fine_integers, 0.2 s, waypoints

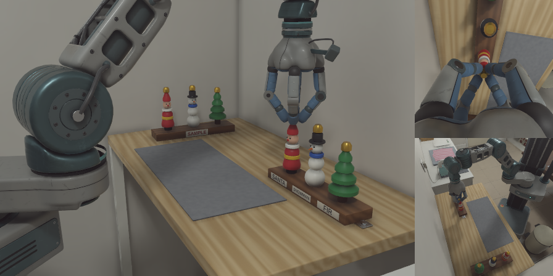R 555 -369 153, 0 0 -100, -21 98 0, 14, tips 0 -16 157, 16 0 158, 0 17 157, -17 0 157. Camera -289 -586 370, 85 43 -30, 44 -90 -2
55487,-36884,15275,-3329,31206,-39,1417,0,-1637,15748,1625,0,15755,0,1681,15742,-1723,0,15675

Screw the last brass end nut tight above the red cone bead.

55485,-36789,15086,4286,31098,-44,0,0,-1082,15523,861,0,15418,0,932,15416,-1113,0,15396
